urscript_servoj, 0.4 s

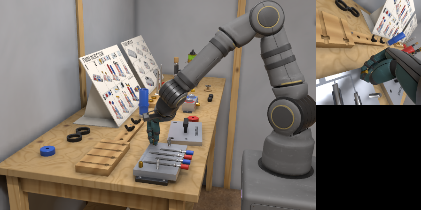R joints 35 17 45 125 -72 49 115, 454 -47 44, 1 -3 -100, 57 -82 3, 5, tips 12 31 104, 20 46 105, 4 49 105. Torso joints 466. Base. Camera 218 947 476, 21 -93 -29, -97 -23 2
servoj([0.6189, 0.2991, 0.7891, 2.1843, -1.2515, 0.8580, 2.0135])
rq_move(240)
set_thumb([0.012, 0.031, 0.104])
set_index([0.020, 0.046, 0.105])
set_middle([0.004, 0.049, 0.105])
set_torso([0.466])
set_base([0.000, 0.000, 0.0000])

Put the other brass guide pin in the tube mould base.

servoj([0.6189, 0.3011, 0.7883, 2.1846, -1.2543, 0.8574, 2.0155])
rq_move(214)
set_thumb([0.012, 0.025, 0.104])
set_index([0.020, 0.054, 0.105])
set_middle([0.004, 0.055, 0.105])
set_base([0.000, 0.000, -0.0002])
